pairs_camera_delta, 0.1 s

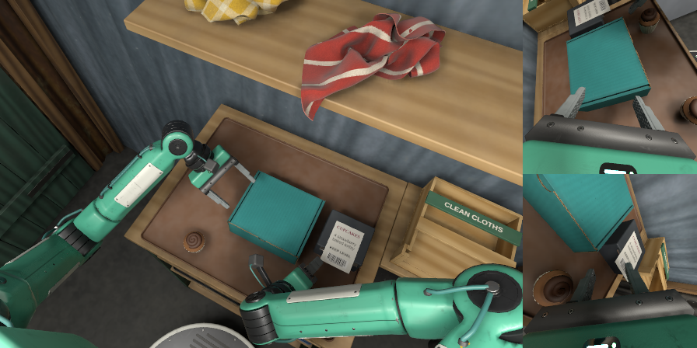R 114 227 790, 54 -19 82, 54 -67 -51, 52. L -61 44 863, 61 59 53, -71 71 3, 85. Base. Camera 901, 1 -47 -88

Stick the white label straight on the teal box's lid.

R: position x=+30 y=+12 z=-1 rotation rx=-4.4 ry=+4.9 rz=-9.6 | L: position x=+10 y=-7 z=+1 rotation rx=-9.2 ry=-7.5 rz=-6.3 | base forward=+0 left=+0 turn_left=+0.0
